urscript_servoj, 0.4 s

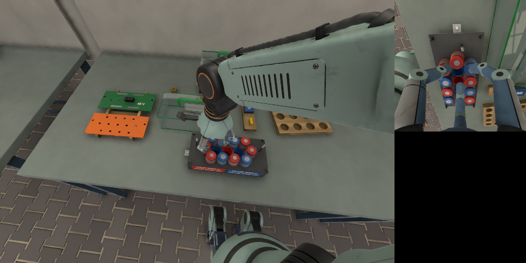R joints -36 -2 121 -8 53 71, 282 199 964, 0 0 -100, 85 -52 0, 42, tips 0 -28 146, 26 14 146, -25 14 146. Torso joints 184. Base. Camera 44 218 1417, 50 6 -86, 12 -99 0
servoj([-0.6210, -0.0409, 2.1130, -0.1407, 0.9234, 1.2450])
rq_move(180)
set_thumb([0.000, -0.028, 0.146])
set_index([0.026, 0.014, 0.146])
set_middle([-0.025, 0.014, 0.146])
set_torso([0.184])
set_base([0.000, 0.000, 0.0000])

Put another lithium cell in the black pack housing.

servoj([-0.3169, -0.0490, 2.0734, -0.0791, 0.9436, 1.1163])
rq_move(174)
set_thumb([0.000, -0.030, 0.146])
set_index([0.027, 0.015, 0.146])
set_middle([-0.026, 0.015, 0.146])
